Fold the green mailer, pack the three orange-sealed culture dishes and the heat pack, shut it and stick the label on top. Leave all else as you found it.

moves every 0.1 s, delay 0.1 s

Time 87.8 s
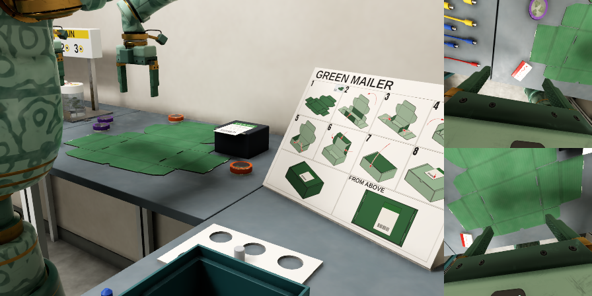C517 R444554548500600500580499440110e483479492 L368552585500600500580500440110e314451574

hold
R499500499
R496500499500502502500
R492500499500504505500e502501498 L500499499
R487500499501507508500e503501497
R481499498501511511500e504504497
R475498498500515515500e506506495
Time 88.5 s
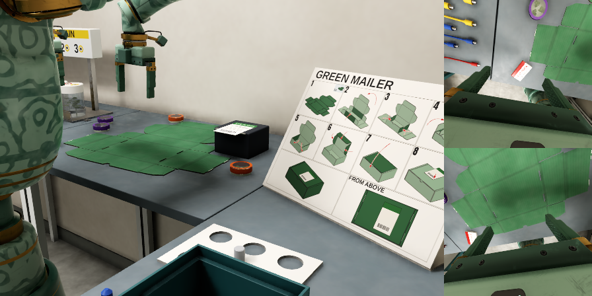C517 R441555548494600500576505436110e484479491 L368552585500600500580500440110e314450574

R471496499499518519500e506507495
R468492500498521522500e507505493
R464488500496525525500e508508492
R462482502494529528500e509510491
R463476505491532531500e511511488
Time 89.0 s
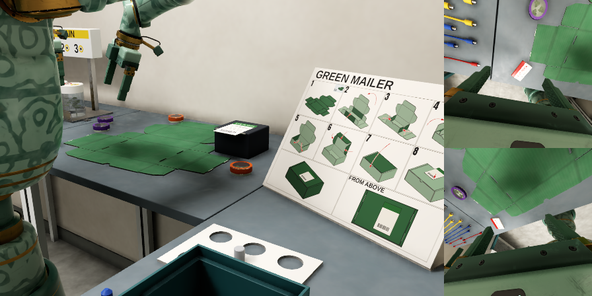C517 R425552547460592506543524413110e487482488 L368552585500600500580500440110e314450574

R466469509487535534500e510512489
R471463513483538537500e510512488
R478459517480540539500e511512486
R488456521476541542500e512513483
R500455525472541545500e512514482
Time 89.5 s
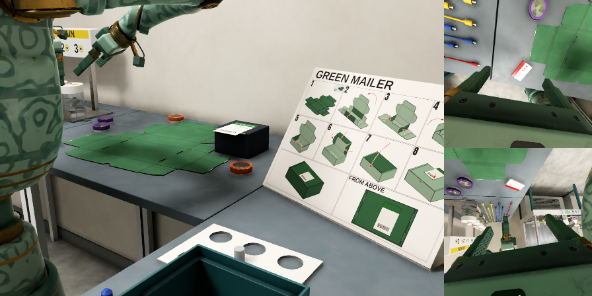C517 R408535553423558528467502405110e492487482 L368552585500600500580500440110e314451574

R513458528469542547500e511516482
R526465529467542549500e511515481
R538473528466541551500
R548485525465541552500
R554497519464540552500
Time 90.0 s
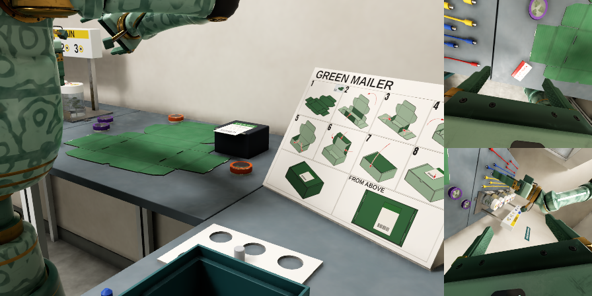C517 R417515568429517569451418470110e498494473 L368552585500600500580500440110e314451574

R558509511465539552500e508511480
R560520503466539550500e507510480
R558530494468540548500e506510481
R553538483469539545500e505509481
R547542474471538542500e505509481
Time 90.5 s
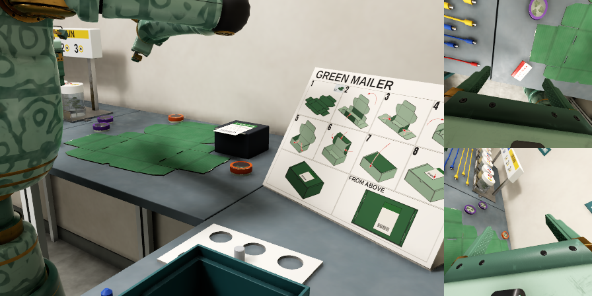C517 R447522572475525594544417534110e502500463 L368552585500600500580500440110e314450574

R541543467473538538500e504507482
R534544461474537533500
R527540457476534528500
R520537454478532524500
R515532454479530520500
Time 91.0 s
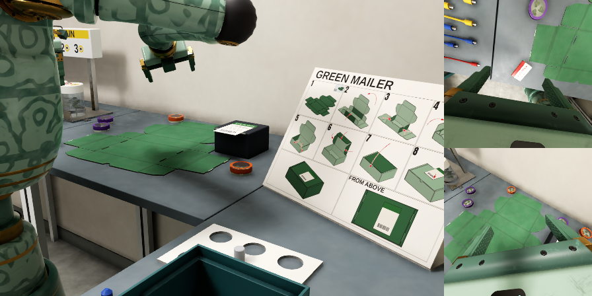C517 R467544554507563577598481507110e504503453 L368552585500600500580500440110e314450574

R512526456481526516500e502504488
R508521459483523513500e501505489
R505518462485520510500e501503491
R504513467487517508500e501501492
R503510473489513506500e501501494
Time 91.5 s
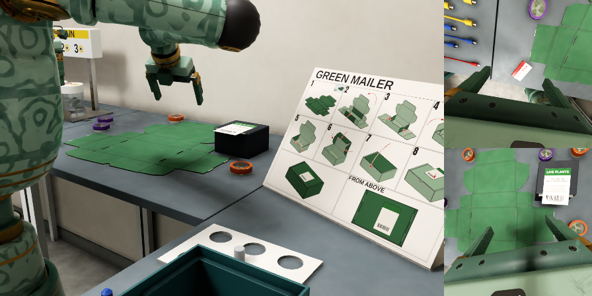C517 R473557532514587547593505463110e505505446 L368552585500600500580500440110e314450574

R502506479492510504500e500501496
R501504486495507502500
R500502492497504501500
hold
hold
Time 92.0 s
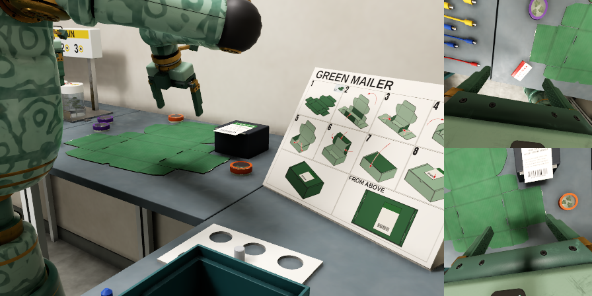C517 R474561522515593533585505447110e505506444 L368552585500600500580500440110e314451574

hold
L499500500
L496499503501499500500
L490497506502497500500
L484495509502494500500
L478494512503492500500
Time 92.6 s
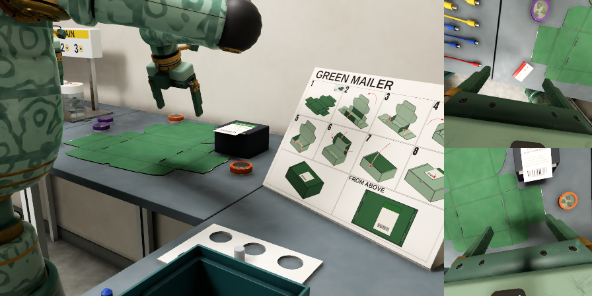C517 R474561522515593533585505447110e505506444 L366552587500600502581501441110e312450573

L473493514503490500500e475501491
L469494514503489501500e469503489
L466496512503487500500e467507487
L464498509503486499500e464511485
L465501505502486499500e463516484
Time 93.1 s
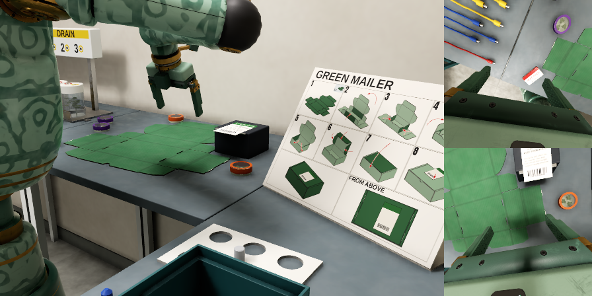C517 R474561522515593533585505447110e505506444 L352549594500600507591503458110e297452568

L468506501500486498500e464522485
L473512497499487497500e467528486
L481517492498488496500e469534487
L491521488497490496500e473541490
L502523485496493495500e482545495
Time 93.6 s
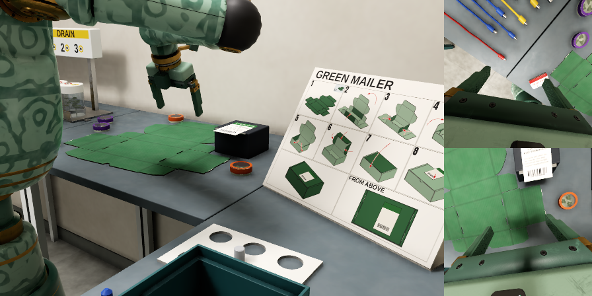C517 R474561522515593533585505447110e505506444 L336554594504600507598497482110e278465559

L513525482496495495500e489549499
L524524481496498495500e496550504
L534521481497502495500
L541518481498505495500e514545513
L544513481499507496500e520539516
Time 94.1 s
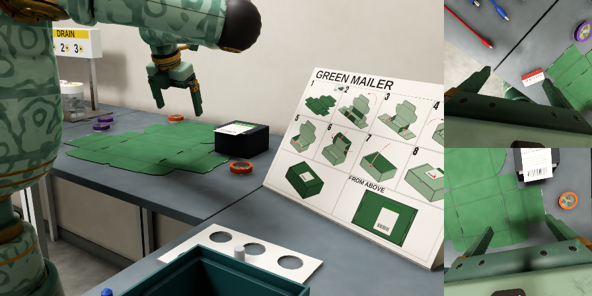C517 R474561522515593533585505447110e505506444 L345566585513599500599487489110e273490560

L547507483501509497500e527531520
L547503485503510498500e530526521
L545499486505511499500e534518522
L541496487506512499500e535511521
L537494490508511499500e535505519
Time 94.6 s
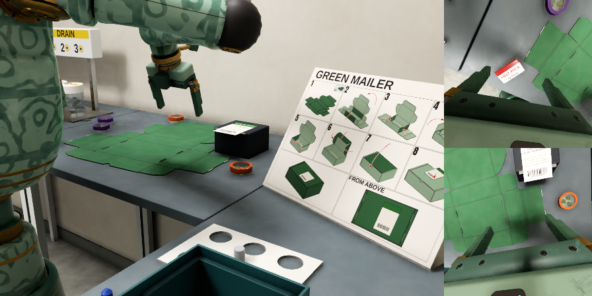C517 R474561522515593533585505447110e505506444 L370570576518598501595483472110e288507570

L532493492509510500500e534499518
L528491494509510501500e532496516
L523491495508509501500e528495513
L518492497507507501500e523494510
L514493498506506500500e518494507
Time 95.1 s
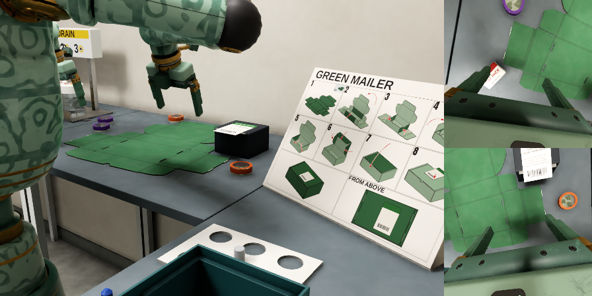C517 R474561522515593533585505447110e505506444 L387566572518598512588490453110e306507579

L510495499505504500500e514494505
L506497499504503500500e510496503
L503498499
hold
hold
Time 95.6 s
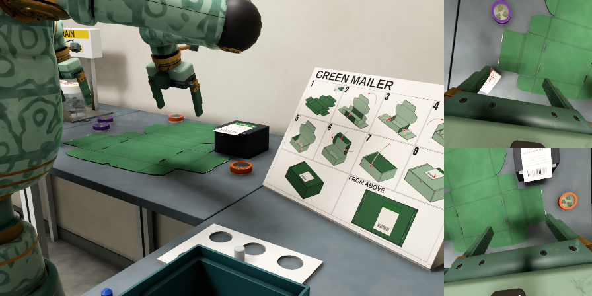C517 R474561522515593533585505447110e505506444 L392564572518596519584495446110e312504582

R499514493496499502460 L497512495497500502460
R498530485492499505460 L495526489494500504460
R497541480489499507460 L493536485492500505460
R497545478488499508460 L492540483491500506460
R496547478487499508460 L491542482491500506460
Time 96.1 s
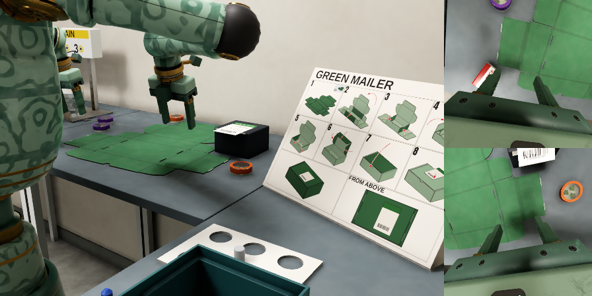C517 R473572517509597523585505447069e504509442 L390574568514598512584495446066e314509581

R496546478487499508460 L491540483491500506463
R496540482490499506500 L493533487493500505500
R497532487493499504500 L496524492496500503500
R498524493496500502500 L499519496498500501500
R499517497 L500515498
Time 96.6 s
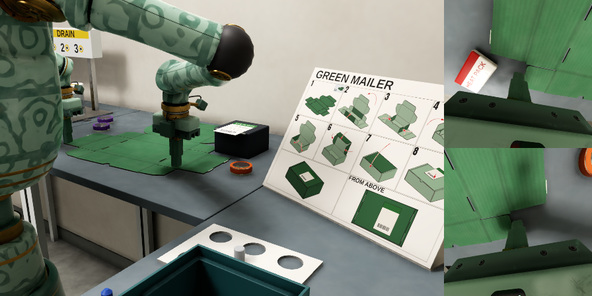C517 R471594507496600504585505448000e502518442 L386593561504600498585495447000e317518579

R499509500 L500508500
L500503500
R499505500
hold
hold
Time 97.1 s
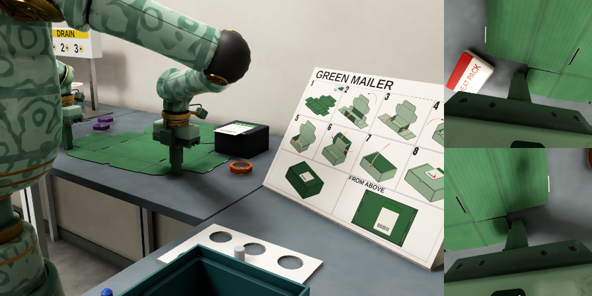C517 R471598506496600502585504448000e501519443 L386597560504600497585495447000e317520578

L500501500
L500503500
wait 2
R497503501 L502502499
R495502503 L503501498
R492500504 L505500496
R490499504 L505500496
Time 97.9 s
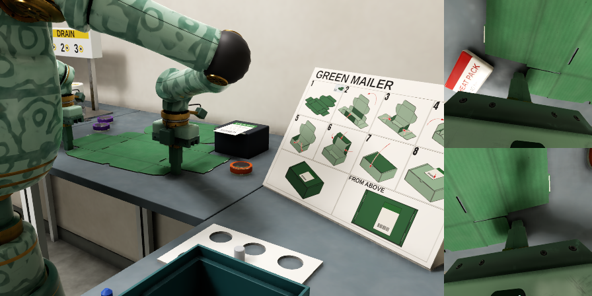C517 R471598507497600502585504448000e501519443 L387597560504600498585496447000e318520578

R488499499501502501500 L501499498499502499500
R485499492501504501500 L496499501500503499500
R482499489501505501500 L494499501500505499500
R481499489500505501500 L493500501500506500500
R481499490500505501500 L492500502499506500500
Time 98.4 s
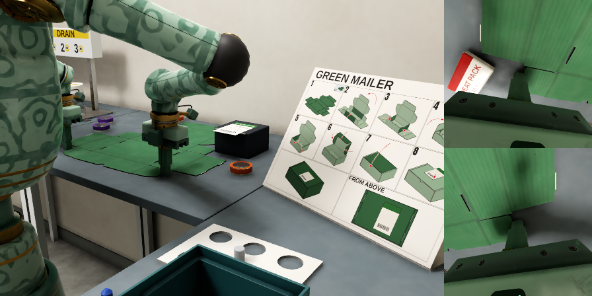C517 R464598504496600503582505443000e500521443 L385597560504600497582495442000e317520578

R482499490501505501500 L493499502499506499500
R482499490501505500500 L494499501500505499500
R484499490500505500500 L495499500500504500500
R490499494 L498500500
L500500500
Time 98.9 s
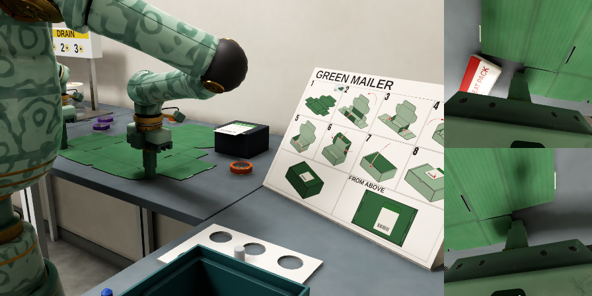C517 R456598498497600503577504436000e499523442 L382597561503600497576496435000e314519578

hold
hold
R498500501 L502500499
R497499502 L503499498
R497492503 L504493497
R496484504 L505484496
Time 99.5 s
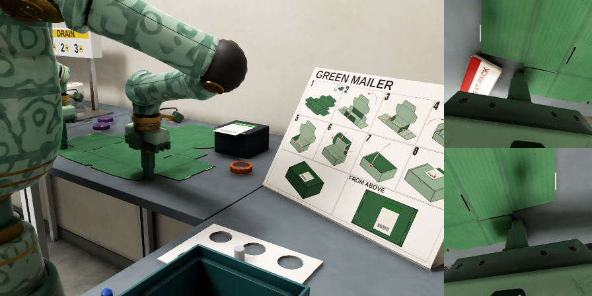C517 R455598498497600503577504436000e499523442 L382597561503600497576496435000e314519578

R492476507 L508476493
R487472510 L512473489
R481472515 L518474484
R476477520 L524478479
R472486524502499503500 L528486476498500497500
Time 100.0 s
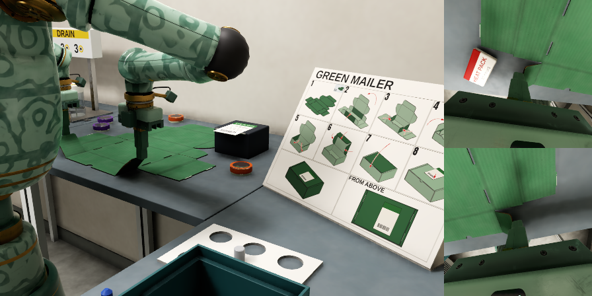C517 R450584503497600502576504436000e501518448 L387584557502600497576497436000e318514580

R470495524504499505500 L529496475496500495500
R474504521507500508500 L526505478493500492500
R478511517509500512500 L521512482490500489500
R483517514510500512500 L517517485490500488500
R486518512509500509500 L513518488493500490500
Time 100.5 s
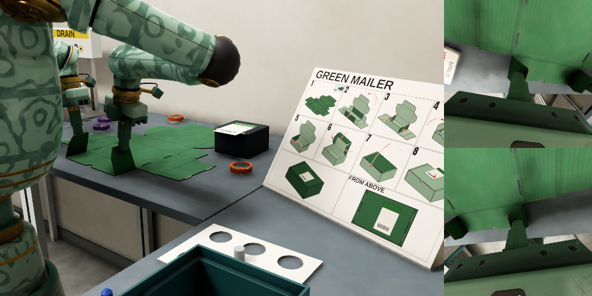C517 R437584514483598513575521437000e497522456 L400584546515598486575479437000e326518580

R493523506503500502500 L507523493498500497500
R498526501497500496500 L502526498503501504500
R500522499494500493500 L499522500506500507500
R500514500494500493500 L499514500506500506500
R500506500 L500506500504500504500
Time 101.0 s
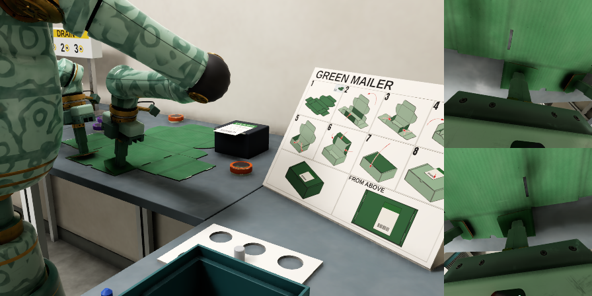C517 R434596516485598512575519437000e492530457 L403595543514598487575481437000e329526577

hold
hold
R505485498 L497486505
R511468496500500499500 L494469510
R519455496498500498500 L494455517502500502500
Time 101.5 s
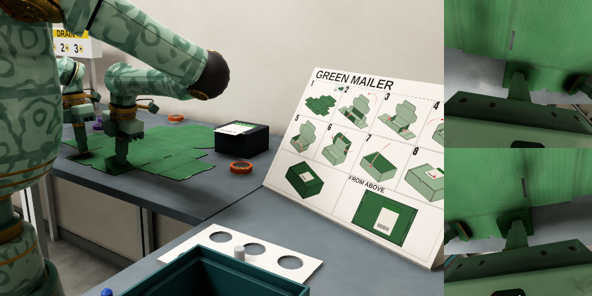C517 R436592515488599510576516437000e492529459 L402592545512599490575485436000e331525577

R526452498497500497500 L495452525503500503500
R540466506498500497500 L500466541502500503500
R552484514498500498500 L505483554
R559495519 L509496561500500501500
R561502520 L511502563
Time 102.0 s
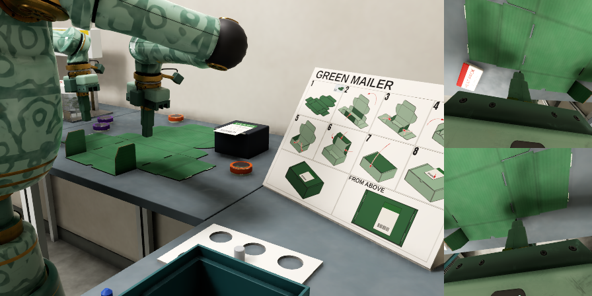C517 R456576518492599507576511436000e500515456 L402575565508599493576489436000e327511583

R556510520500500499500 L512510559501500501500
R550518521499500498500 L514518553502500501500
R541528522499500498500 L515528544503500501500
R533534522499500497500 L516534536503500502500
R523533518499500497500 L514532527503500502500
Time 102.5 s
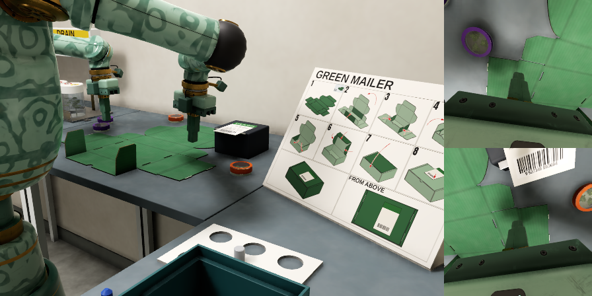C517 R483585530493600505576508436000e500515457 L409585593505600494576492436000e335514582

R516528513499500498500 L510528518
R507523507 L506523509502500500500
R501518503 L503518502
R499510501 L501510499
R499503500
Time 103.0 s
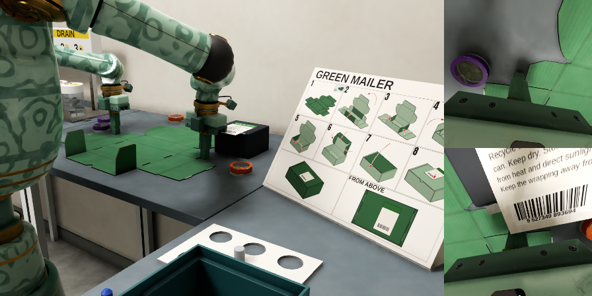C517 R489598535495600503576506436000e494522464 L413597600504600496576495435000e346520578

R499503500500500499500 L500502499
hold
hold
R496502504 L504502496
R493500507 L507500493500499500500
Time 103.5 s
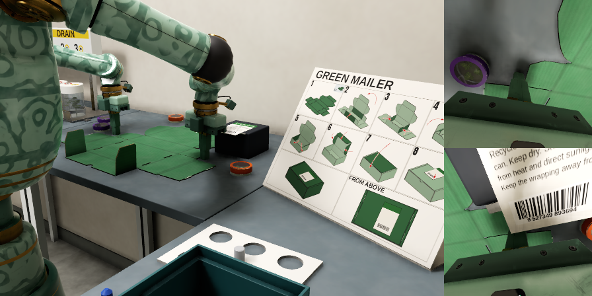C517 R489598535496600503577505436000e494522464 L413597600504600497576495435000e346521578

R493493507 L508493493
R495484504 L505484495
R491476506 L507476492
R487472510501500501500 L512472488
R480473515 L519473483
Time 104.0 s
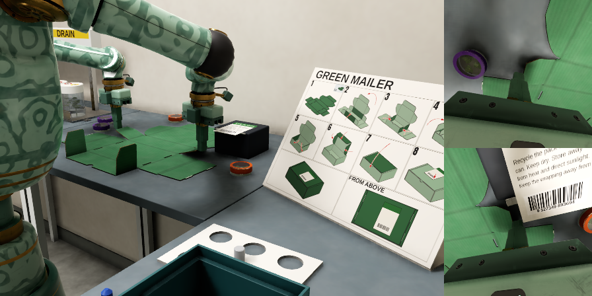C517 R486590538497600502576504436000e494520466 L415590598503600498577496436000e347518579

R475477520 L525477479
R470486524502500503500 L528487476498500498500
R469496525504500505500 L529496475496500496500
R473505521507500508500 L526505477493501492500
R478512517509500511500 L522512481490501489500
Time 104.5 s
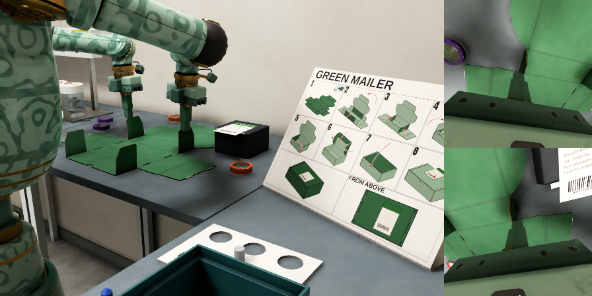C517 R473580549493599507576510436000e492516474 L428580587508600494577490436000e354514579

R483518513509500512500 L517519485490500488500
R486519512508500510500 L514519488492500490500
R492523506502500502500 L507523493498500497500
R497526501497500495500 L501526498504500504500
R499522499494500493500 L499522500506500507500
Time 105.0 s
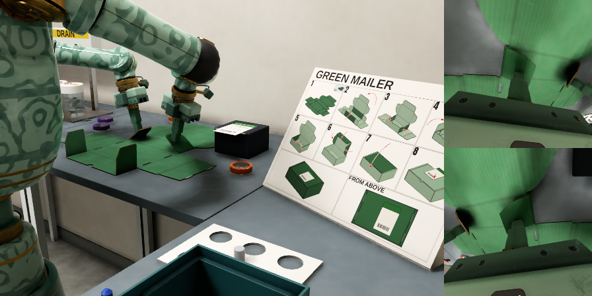C517 R467591554480597516574526437000e487524474 L435591582520597483574474438000e355522575

R500514499494500493500 L499514501506500507500
R500506499 L499506501504500505500
R500502499499500498500 L499502500502500502500
hold
hold
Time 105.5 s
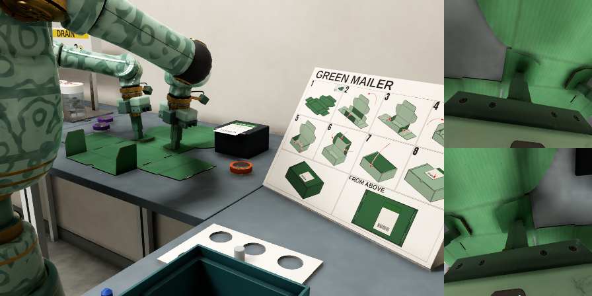C517 R467596554488599510575516436000e483525479 L435596582512599490576484437000e360523572

R504487497 L496487503e494491507
R508471493 L491471506e488483514
R510457486499500498500 L485457507501500502500
R509453478497500497500 L477453505502500503500
R513464465497500497500 L463464506502500503500
